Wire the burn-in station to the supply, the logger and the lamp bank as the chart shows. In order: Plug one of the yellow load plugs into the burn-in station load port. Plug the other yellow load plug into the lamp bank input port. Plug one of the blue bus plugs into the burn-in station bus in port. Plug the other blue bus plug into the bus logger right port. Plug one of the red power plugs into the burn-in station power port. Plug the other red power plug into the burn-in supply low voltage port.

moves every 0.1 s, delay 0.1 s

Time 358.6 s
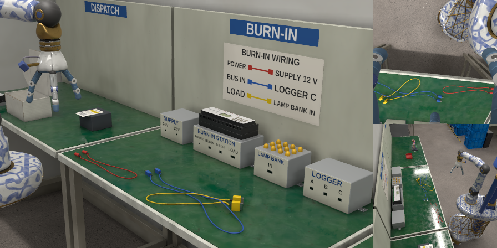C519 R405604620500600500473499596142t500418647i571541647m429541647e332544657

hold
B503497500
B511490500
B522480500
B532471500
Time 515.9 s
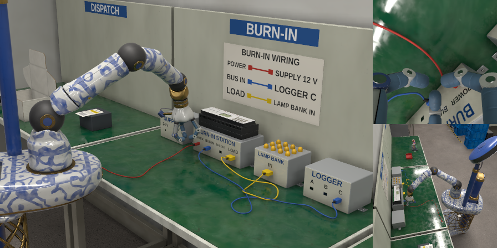C519 R501680748513599510569484570019t500482632i515509633m485509633e457583679

R448481497496478501500e485476489
R444484499495474501500e486480490
R442488501496473501500
R440492502496474501500
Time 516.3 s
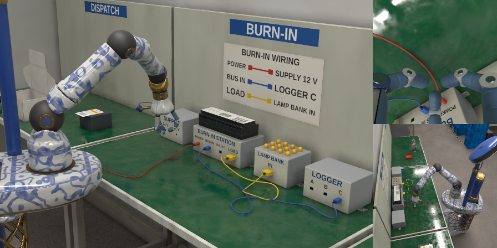C519 R479672748510599509543488590019t500482632i515509633m485509633e449572675

R440495503496475502500
R439498504497475502500
R438502504497475502500
R439505505497476502500e493498510
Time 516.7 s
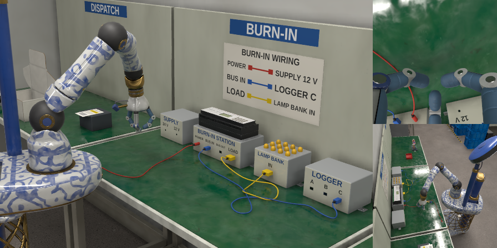C519 R453670749506600507508492599019t500482632i515509633m485509633e442565675

R440508505498476502500e496502513
R441511505498476502500e496504517
R441514505498475502500e497507522
R442518505498474502500e497510526
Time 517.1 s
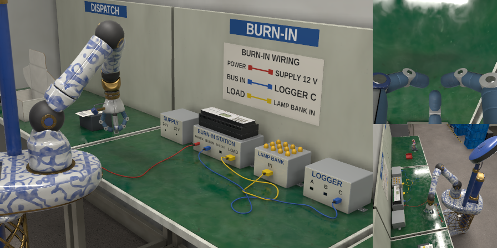C519 R428674752502600506473495596019t500482632i515509633m485509633e439565681

R446520505499473502500e498514527
R450521505500473502500e499517528
R458522504500477502500
R466522503500481502500
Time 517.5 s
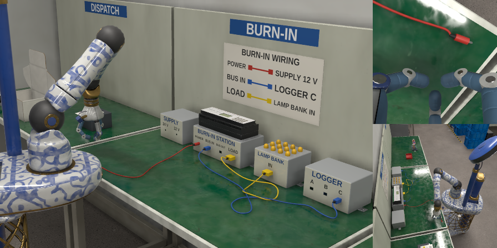C519 R405683754498600504439495579019t500482632i515509633m485509633e438570693

R476520502500489501500
R484517502500495501500
R492510501
hold
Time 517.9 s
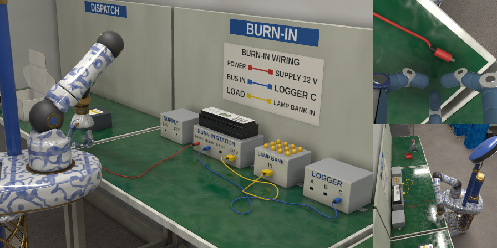C519 R396691755496600503428495569019t500482632i515509633m485509633e436576702

hold
hold
R500500492500496500500
R500500484500490500500
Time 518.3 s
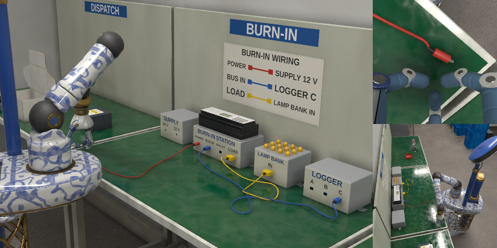C519 R396691755496600504427495569019t500482632i515509633m485509633e436576703

R500501481500486500500
R500502483500483500500
R500503486500482500500
R500504488500483500500
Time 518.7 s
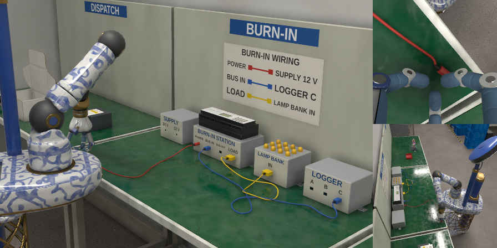C519 R395692748495600503414494551019t500482632i515509633m485509633e438575699

R500509491500490500500
R499513493
R500513496e502508506
R500510498
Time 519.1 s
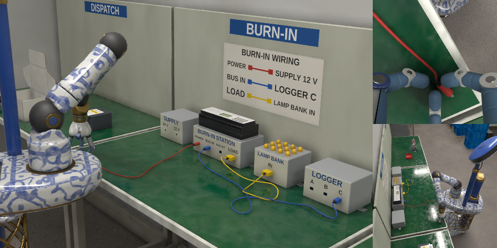C519 R395696744495600503409494540019t500482632i515509633m485509633e439576699

hold
R500502500
Rt500500501
hold
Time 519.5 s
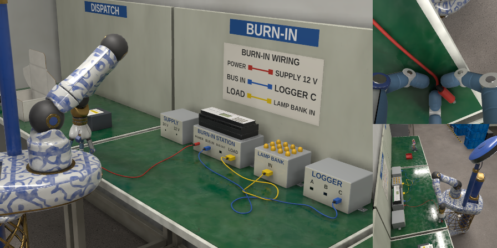C519 R395698744495600502409494541019t500483632i515509633m485509633e440578701

Rt500502501i498498500m502498500
Rt500504501i496497500m504497500
hold
Rt500504501i495498500m505498500
